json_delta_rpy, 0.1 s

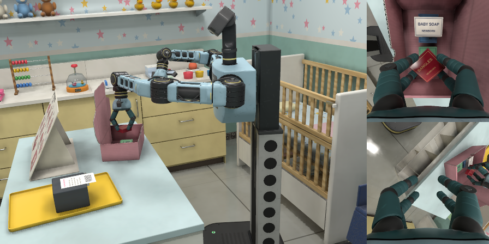R 395 -301 994, 18 47 -86, 29 81 50, 37, tips 19 -27 131, 19 27 131, -19 27 131, -19 -27 131. L 544 -7 923, 0 21 -98, 100 1 0, 32, tips 19 24 130, 19 -25 131, -19 -28 131, -19 27 131. Base. Camera 246 1601 1481, 1 -95 -32, -100 1 -5

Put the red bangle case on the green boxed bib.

{"right": {"grip": 0.33}, "left": {"position": {"x": 0.2, "y": 0.1, "z": -17.4}, "grip": 0.15}}
